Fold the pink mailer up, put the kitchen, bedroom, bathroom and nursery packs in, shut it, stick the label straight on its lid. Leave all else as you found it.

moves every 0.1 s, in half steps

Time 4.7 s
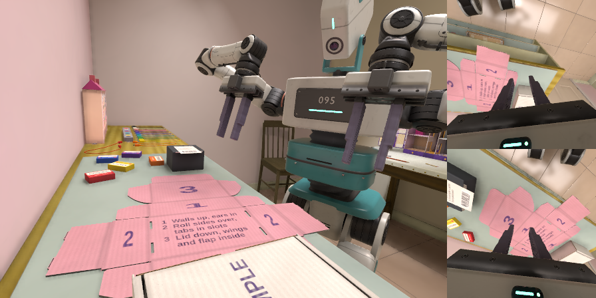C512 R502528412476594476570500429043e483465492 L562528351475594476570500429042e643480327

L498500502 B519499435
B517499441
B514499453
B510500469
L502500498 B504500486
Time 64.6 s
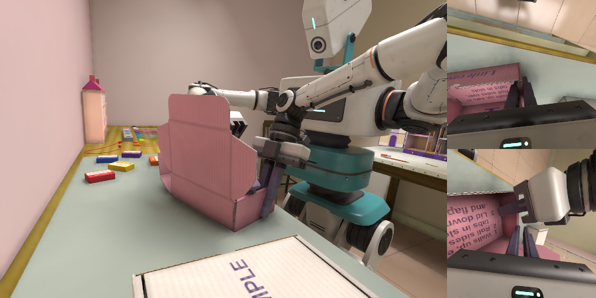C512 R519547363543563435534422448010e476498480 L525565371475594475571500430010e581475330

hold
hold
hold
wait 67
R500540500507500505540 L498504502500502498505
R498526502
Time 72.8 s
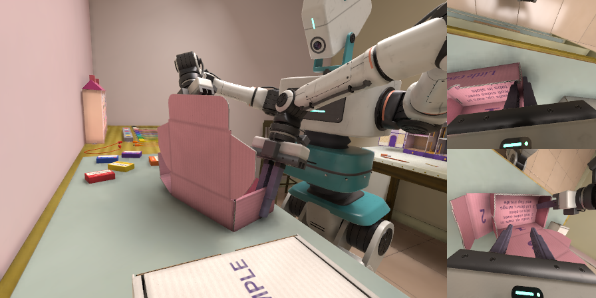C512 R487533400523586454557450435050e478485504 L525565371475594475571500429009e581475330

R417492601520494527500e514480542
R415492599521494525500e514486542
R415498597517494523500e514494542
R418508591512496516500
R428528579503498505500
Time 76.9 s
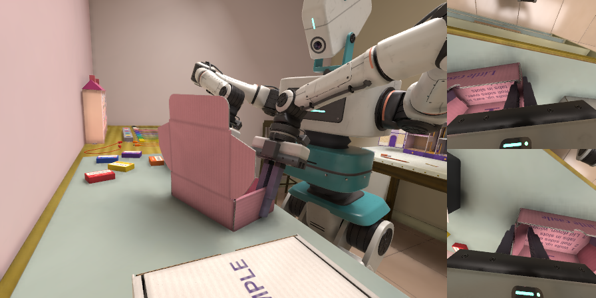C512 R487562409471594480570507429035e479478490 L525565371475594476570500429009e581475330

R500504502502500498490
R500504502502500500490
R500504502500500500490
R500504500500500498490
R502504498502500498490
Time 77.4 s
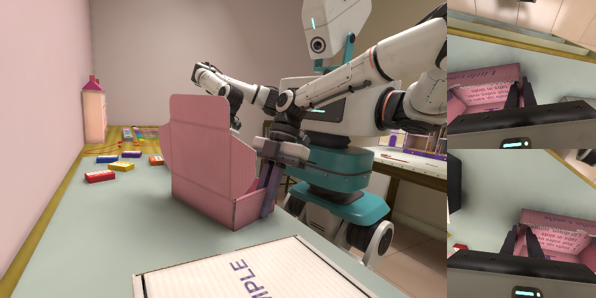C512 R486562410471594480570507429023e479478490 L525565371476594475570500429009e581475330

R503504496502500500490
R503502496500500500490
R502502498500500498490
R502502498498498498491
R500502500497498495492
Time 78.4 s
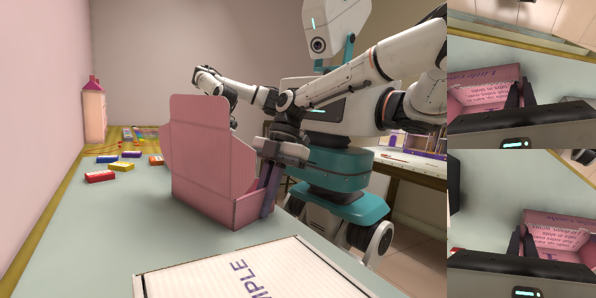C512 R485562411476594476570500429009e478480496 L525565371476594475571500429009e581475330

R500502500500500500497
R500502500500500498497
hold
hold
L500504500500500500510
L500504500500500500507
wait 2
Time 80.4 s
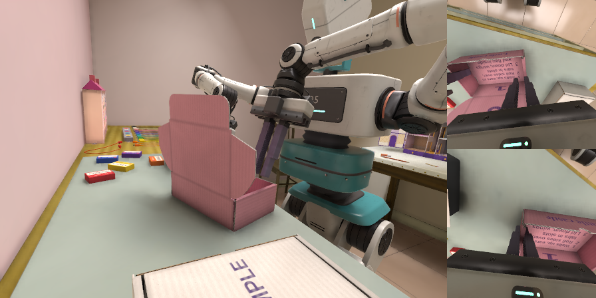C512 R485562411476594476570500429009e478480496 L522540374472595483572509432016e590466329

L418492561555484528500
R500502500500500500500 L401504571560488533500
L390506573556494534500
L387506571549502535500e473568490
L389506569542508534500
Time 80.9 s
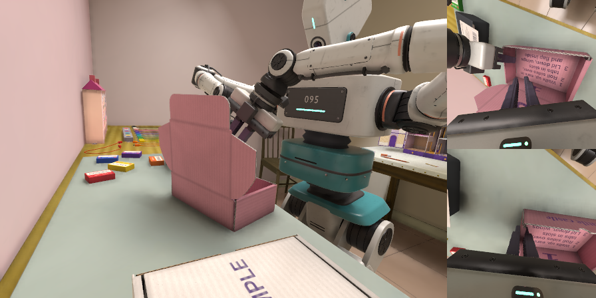C512 R485562411476594476570500429009e478480496 L496540392447581525567558455016e587481324

L400514564532508529500
L421520555521506521500
L448524541512502512500
L470526524
L488530510
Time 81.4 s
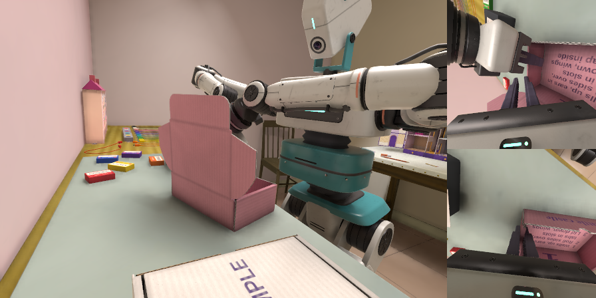C512 R485562411476594476570500429009e478480496 L477545404437566541556575464016e576493328

L497532504
R500506500 L502534500
R500508498 L502544500
R500510498 L502552500
R500514498500500500506 L502558500
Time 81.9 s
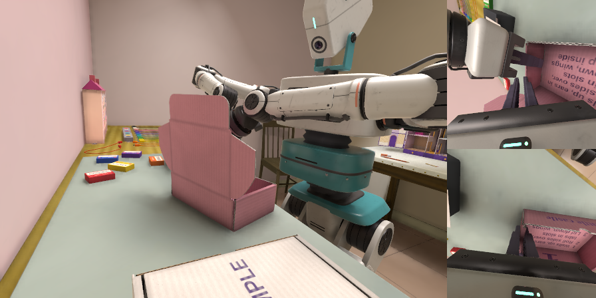C512 R485562411475594476570500429009e478481496 L477547405435563542553578466012e577496327

R500516498 L502562500
R500516500502500500506e499500492 L500560500
R500516498e499498490 L500558500
R500518498e499498490
R500518498
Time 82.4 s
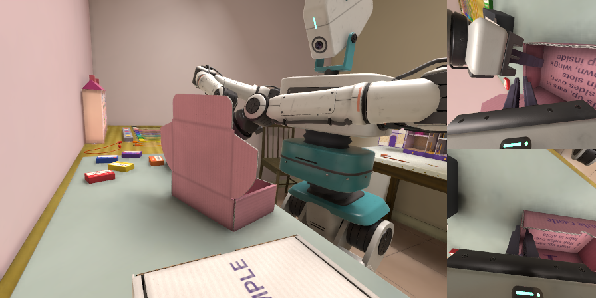C512 R485564411475594475570500429010e478481496 L477548405434562543552578466011e577497327

R500516498
hold
L500556500493500491500
hold
hold
L500530500e486492510
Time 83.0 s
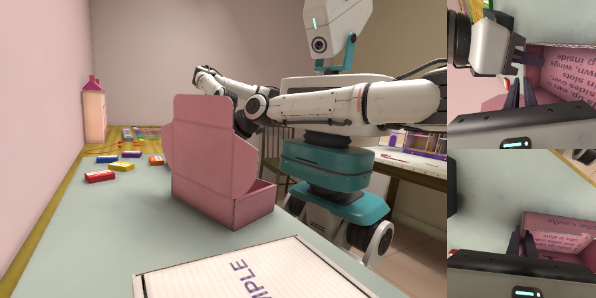C512 R485565411475594476570500429010e478481496 L477548405434562543552578466011e577497327

L500506500e488476510
L500492502
L497480504
R500506498500498500500 L497478504
R500506500 L500490500
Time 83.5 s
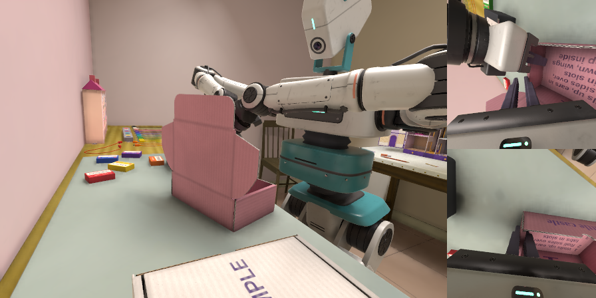C512 R485565411476594476571500429009e478481495 L477544405437566541555575464016e576492328

R500506500500500500500
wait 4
L500500500
hold
hold
hold
R500506500500500500523 L500502500500500500516
hold
hold
hold
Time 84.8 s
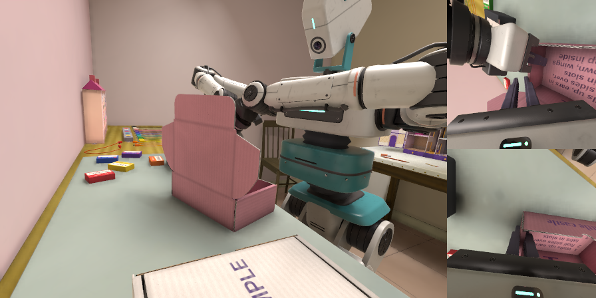C512 R485565411476594476571500429016e478481495 L477544405437566541555575464019e576492328

hold
L500500500
R500494500 L507496495
R500476500 L520486487
R498442498 L540474472500498498500
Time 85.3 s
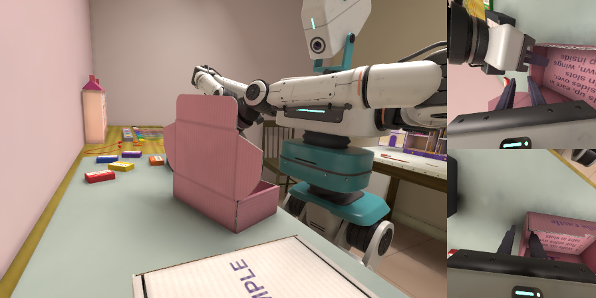C512 R485563411476594476571500429032e478480496 L479543404437566541555575464032e578491327

R498408500 L561466452501492496500
R489398506500506500500 L573468432501484490500
R471412518500514498500e516466529 L577476416501474482500e585470470
R442442536503526496500e513482536 L578486406499466476500e582468476
R415474554503538494500e506502541 L579492402500462474500e581474481
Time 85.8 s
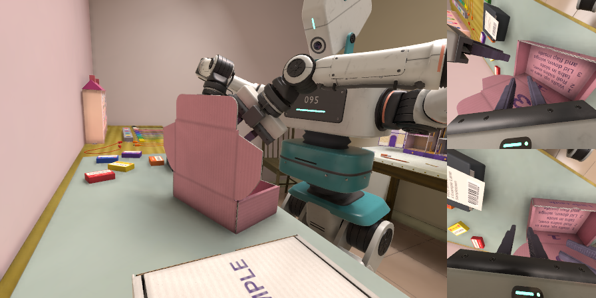C512 R479541415474594479563500422032e482472503 L498535384438573529569568476032e599485318

R396498562503548492500e502514541 L579494398502460474500e579480487
R384506562501552494500e500516530 L582496397500460474500e576484493
R380506559503552494500e500514516 L582496397500460472500e570488494
R379504555503550494500e496510499 L581494399500458472500
R379508551503550494500e494510487 L581494399500458472500
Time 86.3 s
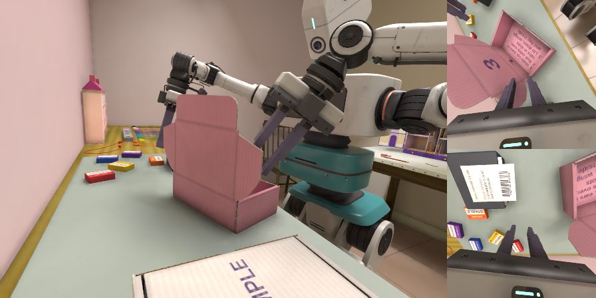C512 R448541431475597492521498402032e482476510 L520533357450586509587550506032e620481316

R382516550503548494500e489512476 L583492399500458472500
R388530546503546496500e486516468 L584492397500458472500
R397546542502542498500 L585492399500460472500
R418548533502532498500 L583492401500460472500
R445538520502522500500 L580490405500460474500
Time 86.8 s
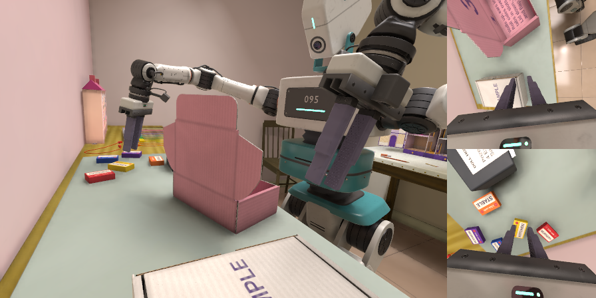C512 R420549443480598503481500402032e479481501 L542531330472596494588528539032e632482316

R468522510502512502500 L568492423499466478500
R485510504 L546496446498478484500
R494504501500502500500 L527498469499488490500
L512498486499494496500
L505500493498496498500
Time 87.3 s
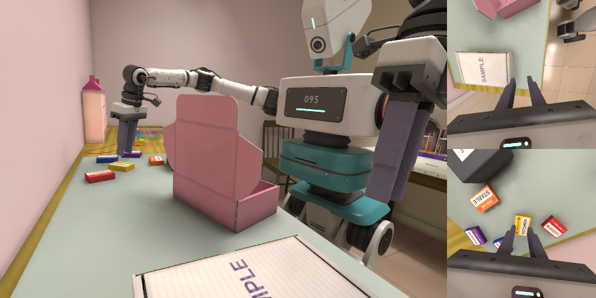C512 R416552445480598505475500403032e478483499 L553529317485598491581518555032e635483317

hold
hold
hold
R500500500500500500538
hold
hold
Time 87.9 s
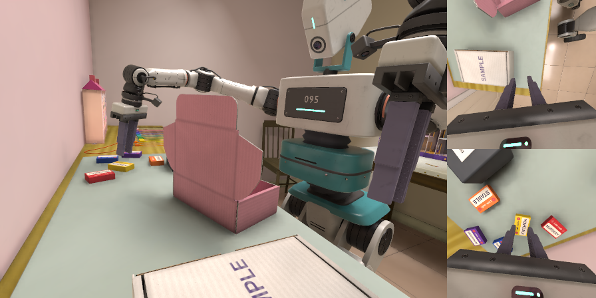C512 R416552445480598505475500403042e478483499 L553530317486598490581517556032e635483316

hold
hold
hold
R498506500
R496514501
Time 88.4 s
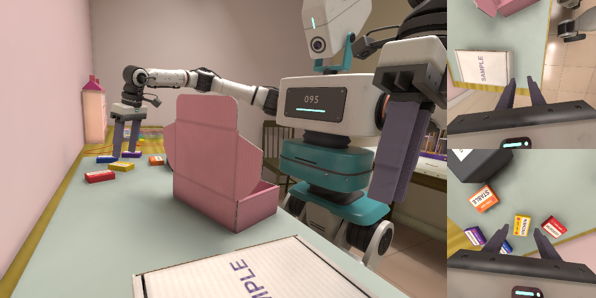C512 R415553445480598505475500403070e478483499 L553530317486598490581517556032e635483316

R492526501
R490538503
R487544504
R487544504
R492536503
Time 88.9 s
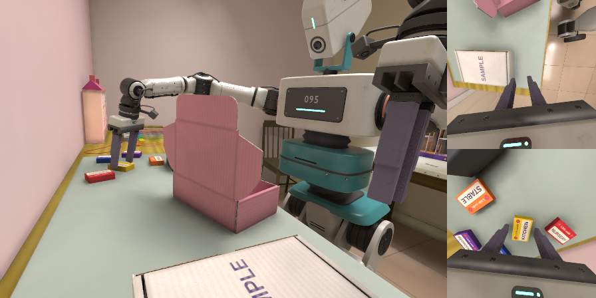C512 R413564446480598505475500403070e477488497 L553530317486598490581517556032e635483317

R494522501
R498512502
hold
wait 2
R500500500500500500476
hold
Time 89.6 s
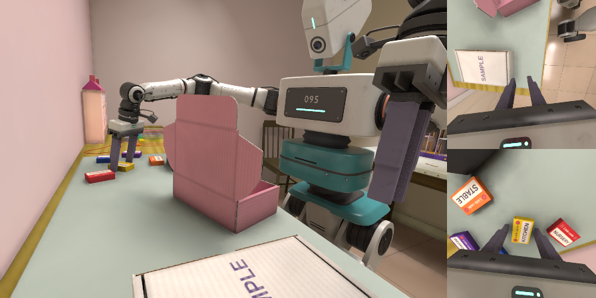C512 R412566446480598505475500403070e476489497 L553530317486598490581517556032e635483316

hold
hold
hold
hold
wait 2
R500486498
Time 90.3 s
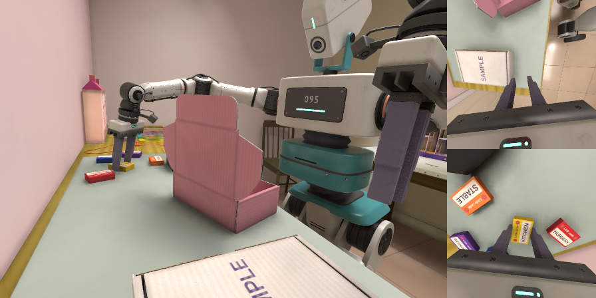C512 R412566446480598506475500403048e476489497 L553530317486598490581517556032e635483316

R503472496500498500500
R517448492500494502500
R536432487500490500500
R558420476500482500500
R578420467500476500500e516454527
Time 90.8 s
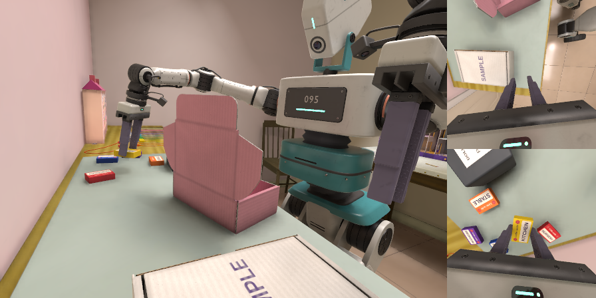C512 R422549442479598503486500401049e478483501 L553530317486599490581517556032e635483317

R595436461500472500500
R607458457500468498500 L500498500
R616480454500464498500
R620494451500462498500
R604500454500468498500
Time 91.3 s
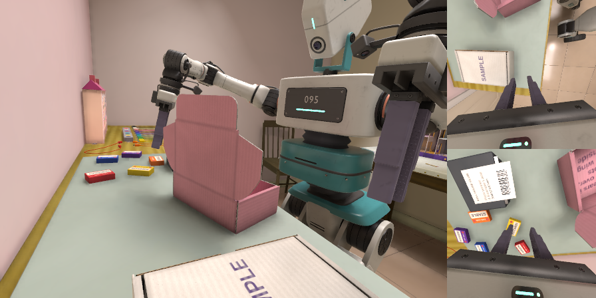C512 R451541430478598496517500401046e481476506 L553529317486598490581517556032e635483317

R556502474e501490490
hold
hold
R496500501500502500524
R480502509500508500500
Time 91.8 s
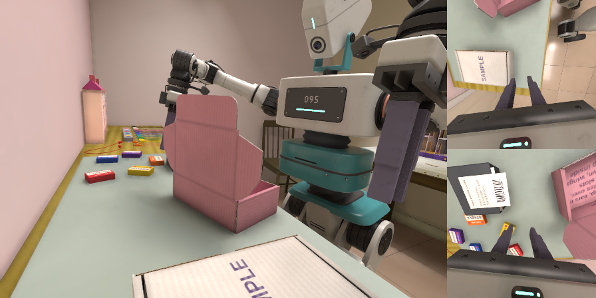C512 R455541428479598496520500402046e481474505 L553529317486598490581517556032e635483317

R459508518500516500500
R435530529500524500500
R424548534500530500500
R439548528500524500500
R461538517500516500500
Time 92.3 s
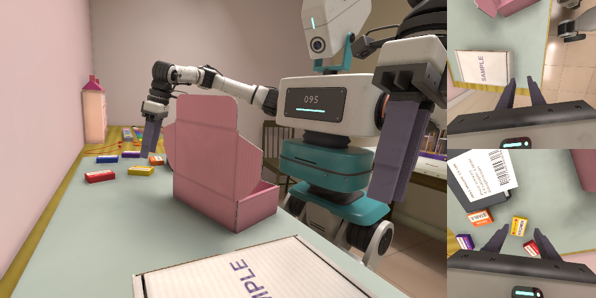C512 R439550435479598500499500400070e480479505 L553529317486598490581517556032e635483317

R481522507
R492510503
hold
hold
R500500500500502500500
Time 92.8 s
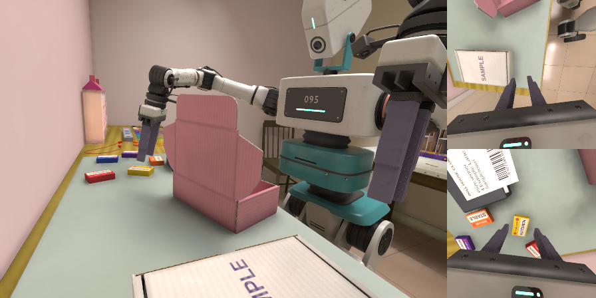C512 R437553436479598501496500400070e479481505 L553529317486598490581517556032e635483317

hold
hold
R496508501
R490518503500502500500
R485532506500504500500
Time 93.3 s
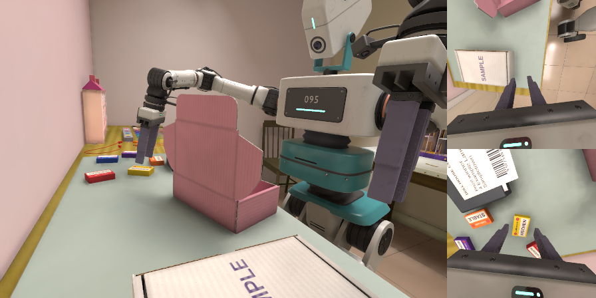C512 R436555436479598501495500400070e479482504 L553529317486598490581517556032e635483316

R483542506500504500500
R485546504
R490540503e497510495
R494530501
R496518499
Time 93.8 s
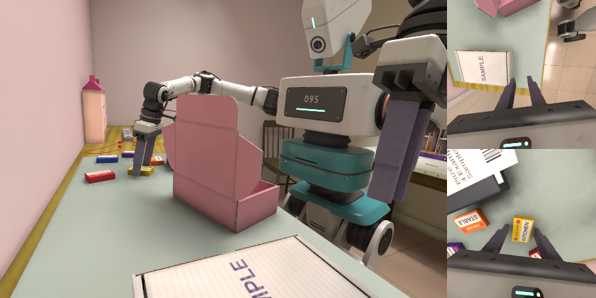C512 R433565437479598502493500400070e478485503 L553529317486598490581517556032e635483316

R498508500
hold
hold
R500500500500502500475
hold
hold
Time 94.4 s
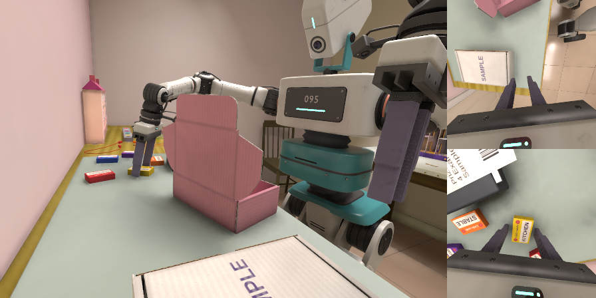C512 R433566437479598502492500400068e478486503 L553529317486598490581517556032e635483316

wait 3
R500500500500500500496
hold
hold
R502486500
R506468499500498500500
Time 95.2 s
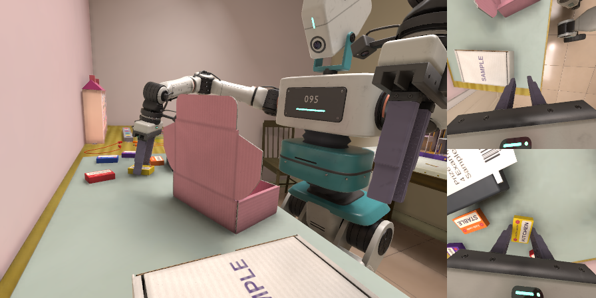C512 R433564437479598502493500400048e478485503 L553529317486598490581517556032e635483316

R522444491500492500500
R539426481500486500500
R565416473500480500500
R588420464500472500500e513460506
R605442457500466500500e512464498
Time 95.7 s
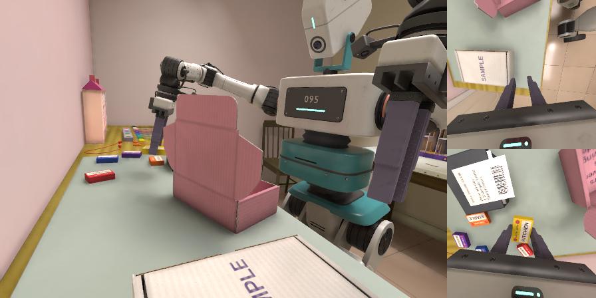C512 R449544430478598497512500401048e480477505 L553529317486599490581517556032e635483316

R615464448500462498500e508472485
R616484436500460498500e501480462
R614496424500456498500e500480445
R610502411500454498500e501482425
R603502404500454498500e502486413
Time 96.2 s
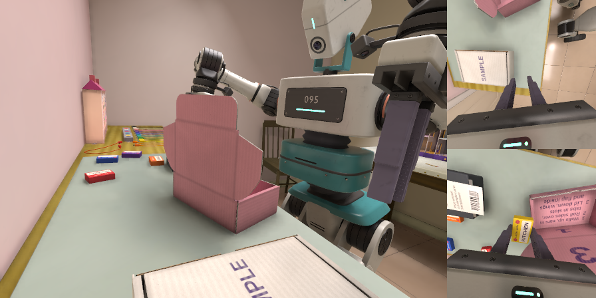C512 R480541410481598490550501413048e481471493 L553529317486598490581517556032e635483316

R594506409498458498500e506492414
R582512419498464498500 L500500500
R556516446498474500500
R531516470498486500500
R512512488498494500500
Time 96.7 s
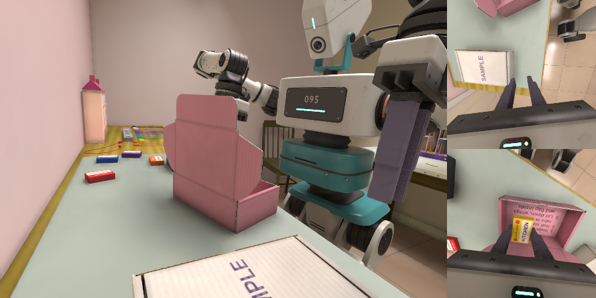C512 R496545394485598486569500428048e483470476 L553529317486598490581517556032e635483317

R505506495
hold
hold
hold
R500512500
R500530500
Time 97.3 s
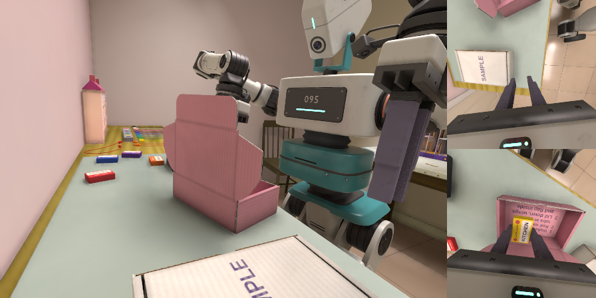C512 R496546394485598485570500428048e483471475 L553529317486598490581517556032e635483317

R500552500
R500568498
R502570498
R502560498e495522489
R500540500
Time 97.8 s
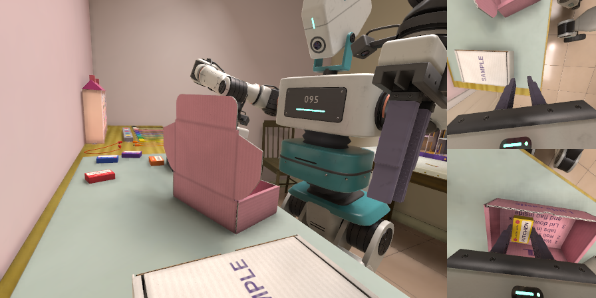C512 R496562394485598485570500428048e481478472 L553529317486598490581517556032e635483316

R500522500
R500508500
hold
hold
R500500500500500500520
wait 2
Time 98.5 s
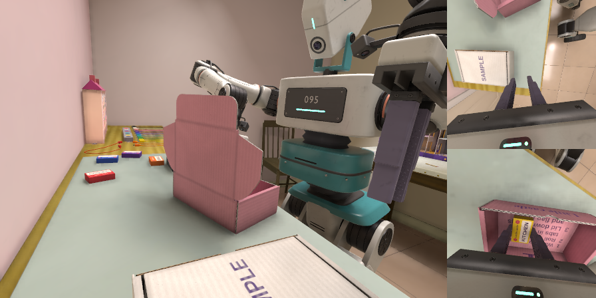C512 R496565394485598485570500428048e481479471 L553529317486598490581517556032e635483317

hold
hold
hold
R502490502
R502470502
